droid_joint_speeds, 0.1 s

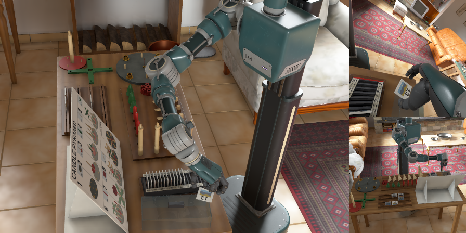R joints 64 2 -80 70 96 -76 -71, 436 188 86, 0 -1 -100, -68 74 -1, 63, tips 15 7 124, 24 86 126, 7 86 125, -10 40 66, -22 39 60. Torso joints 706. Base. Camera 1134 878 1155, -48 -61 -63, -81 59 5

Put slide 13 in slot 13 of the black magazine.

[0.30, 0.04, -0.50, -0.03, 0.46, 0.35, -0.07, 0.34, 0.000, 0.000, 0.000, 0.000, 0.000, 0.000, 0.000, 0.000, 0.000, 0.000, 0.000, 0.000, 0.000, 0.000, 0.000, 0.015, 0.000, 0.000, 0.00]
